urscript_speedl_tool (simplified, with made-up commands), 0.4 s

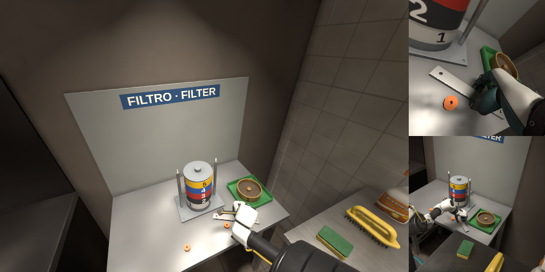R 163 775 463, 0 100 0, 11 0 99, 24, tips 15 26 124, 24 65 126, 7 65 125, -10 40 66, -21 40 59. Base. Camera 790, 0 52 85, 100 0 0

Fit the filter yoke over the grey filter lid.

speedl(in_tool([0.002, 0.000, -0.040, 0.00, 0.00, 0.00]), a=5)
rq_move(235)
set_thumb([0.005, 0.043, -0.017])
set_index([-0.005, -0.021, -0.006])
set_middle([-0.001, -0.020, -0.007])
set_ring([0.000, 0.000, -0.012])
set_little([0.004, 0.000, -0.010])
set_base([0.000, 0.000, 0.000])
